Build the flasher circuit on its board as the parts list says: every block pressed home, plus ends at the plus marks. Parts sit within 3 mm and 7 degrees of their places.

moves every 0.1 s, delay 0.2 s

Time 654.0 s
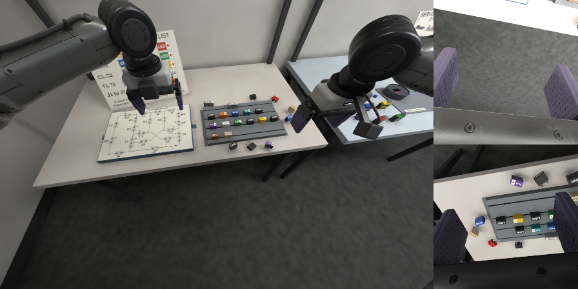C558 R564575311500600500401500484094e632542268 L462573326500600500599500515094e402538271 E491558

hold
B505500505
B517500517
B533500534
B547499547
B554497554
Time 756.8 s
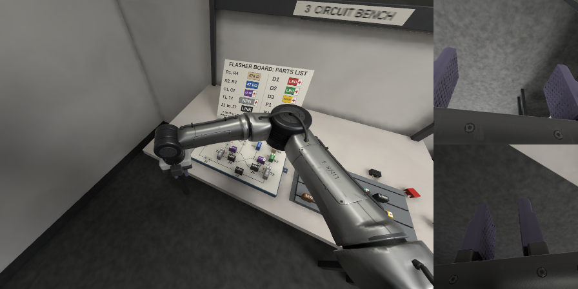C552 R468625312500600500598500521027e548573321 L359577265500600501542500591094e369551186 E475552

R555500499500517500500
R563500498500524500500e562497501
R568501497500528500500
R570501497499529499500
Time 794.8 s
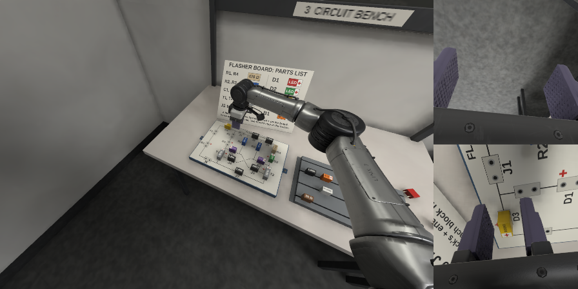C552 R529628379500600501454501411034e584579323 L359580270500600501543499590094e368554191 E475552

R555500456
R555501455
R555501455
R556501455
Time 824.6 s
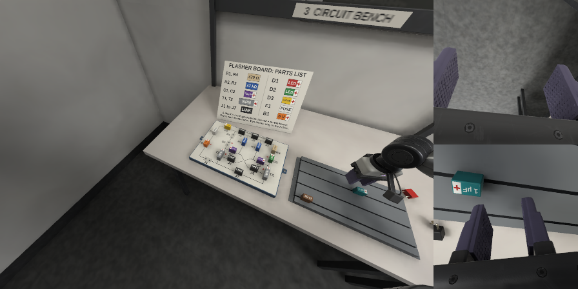C552 R631629307500600501401500512034e659567232 L359581270500600501543499590094e368554191 E475552

R561499466500495499500e493497461
R560500466500495499500e493498466
R560500466500495499500e493500471
R560499467500496500500e494501477
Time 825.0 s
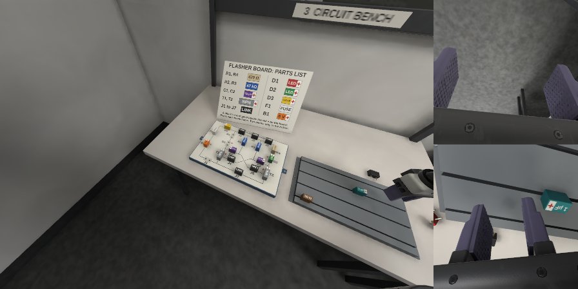C552 R656629292500600500400500505034e657565213 L359581270500600501543499590094e368555191 E475552

R555502469500497500500e496504485
R548505473500498500500e498506491
R534509482e499506495
R519511490499499499500e501506501
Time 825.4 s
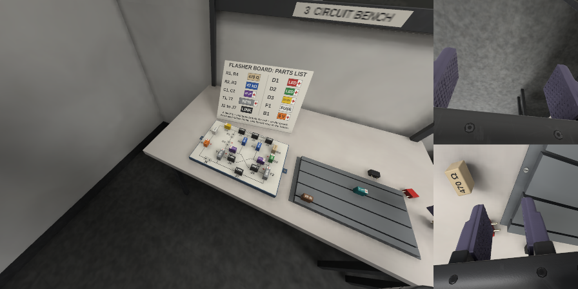C552 R683629277500600500400500499034e654565202 L359580270500600501543499590094e368554191 E475552

R507509497
hold
hold
hold
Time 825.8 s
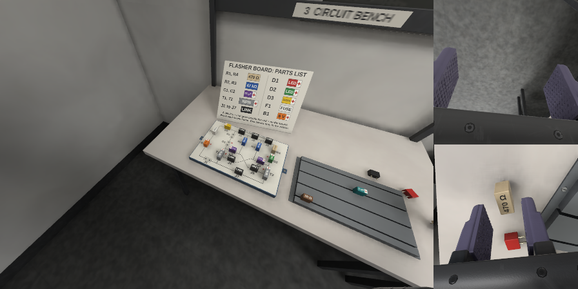C552 R690633273500600500400500498034e655568202 L359581270500600501543500590094e368554191 E475552

R501506501500499500500
R501513502501497500494
R500518502501497500500
R500519500500498500500
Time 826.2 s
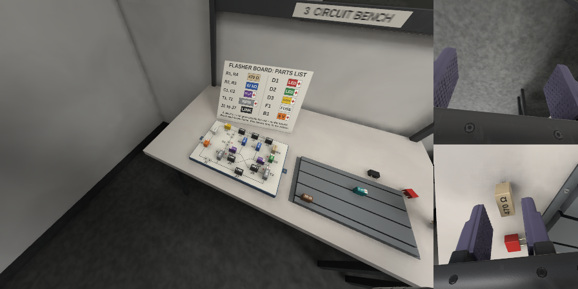C552 R691635273500600500400500496034e655569202 L359581270500600501543500590094e368554191 E475552

R500515500
R500510500500499500500
hold
R500501500500500500472
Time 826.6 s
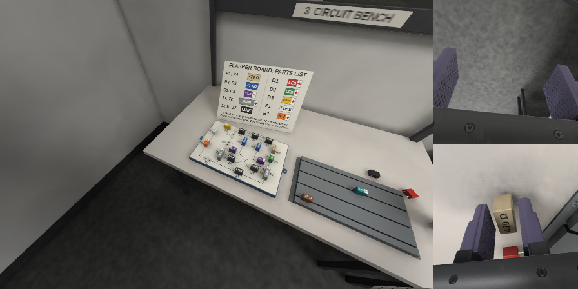C552 R691642273500600500400500494028e655571203 L359581270500600501543500590094e368554191 E475552

hold
hold
hold
R500499500
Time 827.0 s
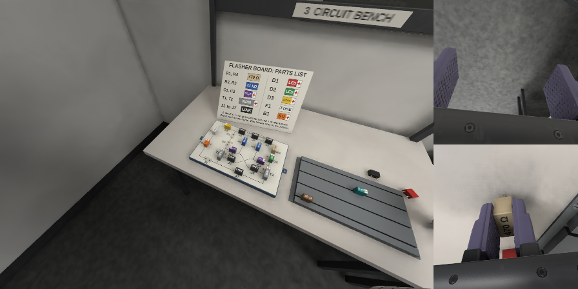C552 R691642273500600500400500494017e655571204 L359581270500600501543500590094e368554191 E475552

R500493500
R498484501
R490472506
R479466513
R462474524500502500500e500487504
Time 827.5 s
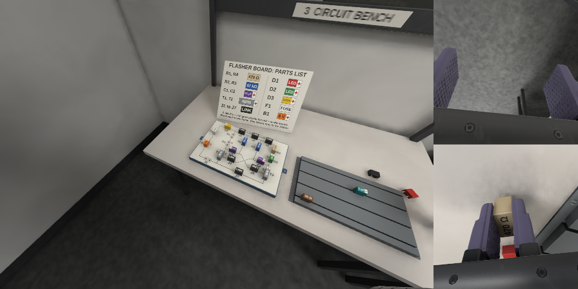C552 R690638274500600500400500494017e655568203 L359581270500600501543500590094e368554191 E475552

R447487532500503500500e503494513
R438496537500505500500e505498520
R437500538500506501500e507499528
R437501538500506501500e508502534
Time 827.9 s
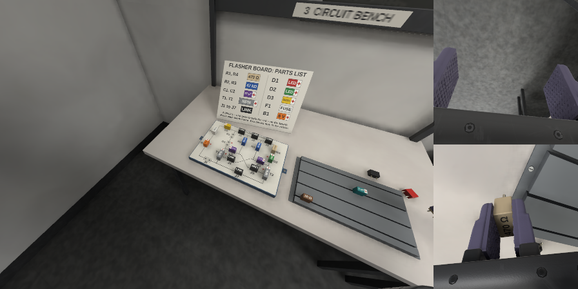C552 R673628284501600500400501497017e656564207 L359581270500600501543500590094e368555191 E475552

R437500538500506501500e507502541
R437501538500506500500e506506545
R438501538500507500500
R438500538500507501500
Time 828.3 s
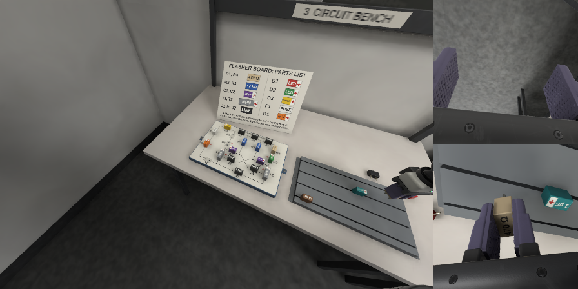C552 R647629300501600500400501506017e659566223 L359581270500600500543500590094e368555191 E475552

R438500537500506501500
R437500537500506500500
R437500538500506500500
R438501537500507501500
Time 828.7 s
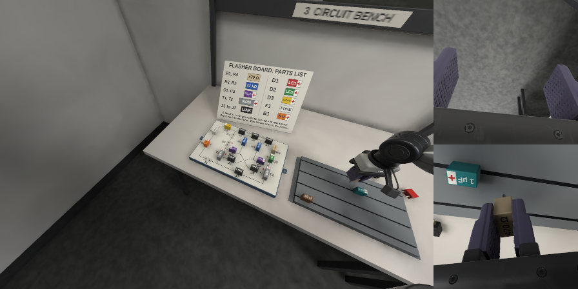C552 R621628315501600500401501515017e658568248 L359581270500600501543500590094e368554191 E475552

R439501537501507501500
R439500537501506500500
R438500537500506500500
R437500537500506500500
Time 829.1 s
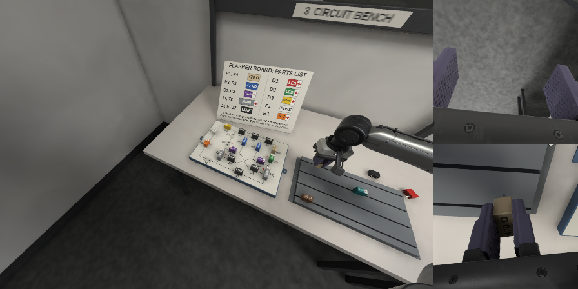C552 R599629329500600500403500524017e652573268 L359581270500600501543500590094e368554191 E475552

R438500537501506500500e456511556
R438500537501507500500e452507552
R438500538501507500500e448506548
R438500538500506500500e445507543
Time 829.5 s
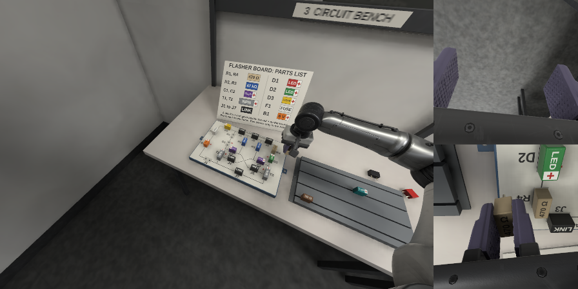C552 R570629346501600500406501533017e631580299 L359581270500600501543500590094e368554191 E475552

R439500537500506500500e442505538
R438501537501506500500e438503534
R440502536501505500500
R446506533
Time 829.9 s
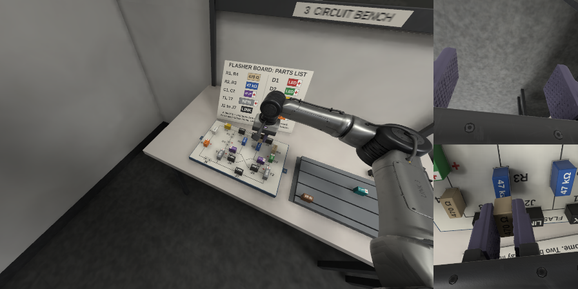C552 R544628362501600499409501542017e606582316 L359580270500600501543500590094e368554191 E475552

R455510528501501501500
R472515518
R488516509
R499511503
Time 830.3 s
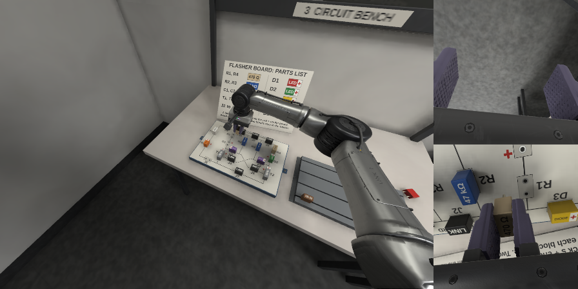C552 R524630374500600499411501546017e587583322 L359580270500600501543500590094e368554191 E475552

hold
hold
hold
R500501500
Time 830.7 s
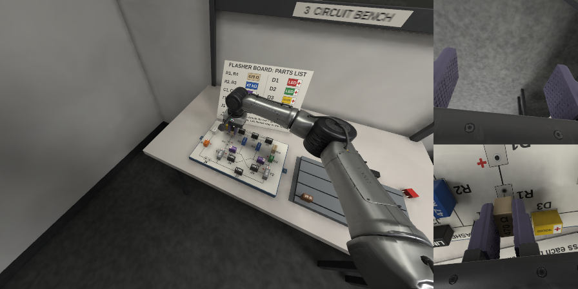C552 R521634376500600500411500546017e583585323 L359580270500600501543500590094e368554191 E475552

R500502499
R500504499500500499500
R500505499
R499506500
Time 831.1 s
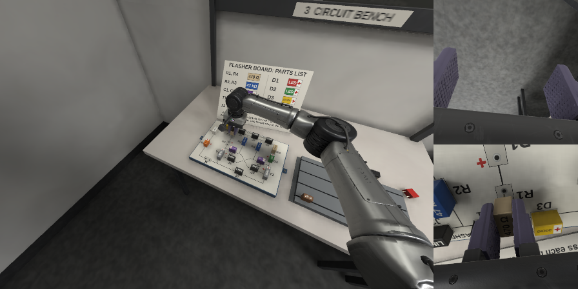C552 R521635376500600500411500545017e583586323 L359580270500600501543500590094e368554191 E475552

R500506500
R501507500
R501506500
R501506500
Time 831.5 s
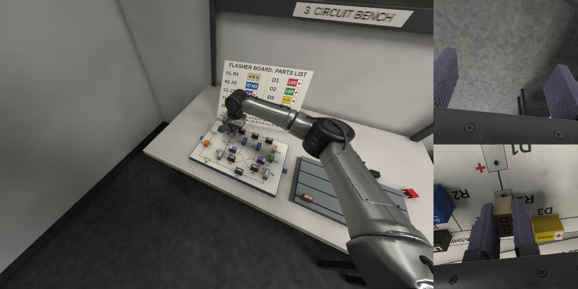C552 R521638376500600500411500545017e583587323 L359580270500600501543500590094e368554191 E475552

R501506501
R501506501
R501508500
R501510500
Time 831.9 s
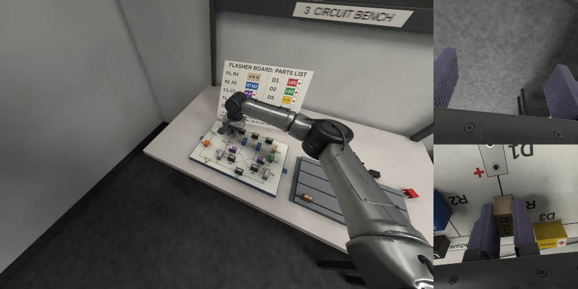C552 R521639376500600500411500545017e582588323 L359580270500600501543500590094e368554191 E475552

R501513500
R501514500
hold
hold
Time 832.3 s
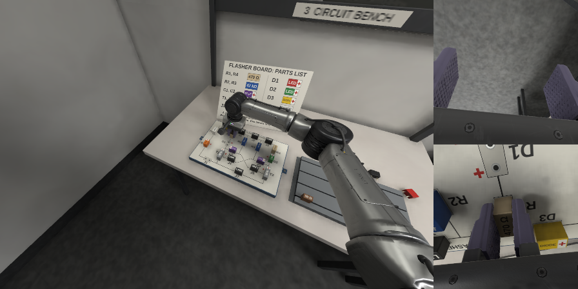C552 R520640376500600500411500545017e582588322 L359580270500600501543499590094e368554191 E475552

R500500500
hold
R500500500500500500500
hold
hold
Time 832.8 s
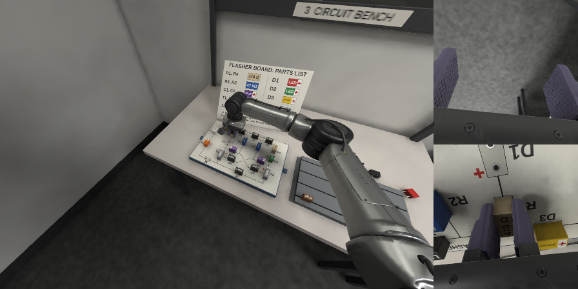C552 R521639376500600500411500546017e583588323 L359580270500600501543500590094e368554191 E475552

hold
R501500501500500499510
hold
hold
hold
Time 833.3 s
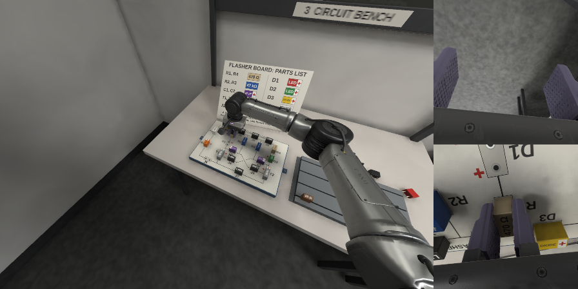C552 R521639376500600500411500546017e582588323 L359580270500600501543500590094e368554191 E475552

hold
hold
R500496499
R500490499
